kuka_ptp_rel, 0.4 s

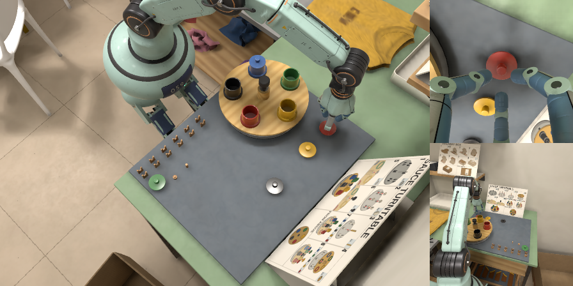R joints -16 36 72 -4 61 27, 557 166 78, 0 0 -100, 99 -16 0, 27, tips 0 -22 147, 19 11 147, -19 11 146. Torso joints 172. Base. Camera 797 -463 1171, -36 27 -89, 71 70 -7

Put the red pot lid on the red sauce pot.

PTP_REL {A1 -0.07, A2 0.66, A3 0.13, A4 -0.06, A5 -0.74, A6 -2.85}
GRIP(27.6)
